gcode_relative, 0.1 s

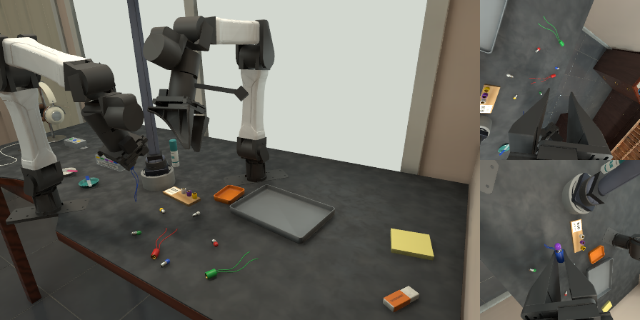R 154 -60 136, -30 30 -91, -52 75 42, 13. L 322 91 227, 38 -27 -88, 69 -55 47, 36. Camera 947 42 444, -90 21 -38, 25 97 -5

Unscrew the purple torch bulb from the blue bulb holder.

T1 G91 G1 X-0.3 Y0.4 Z0.1 A0.0 B0.2 C-0.2 S3.0
T2 G91 G1 X0.3 Y-0.1 Z0.2 A0.1 B-0.1 C-0.2 S36.0
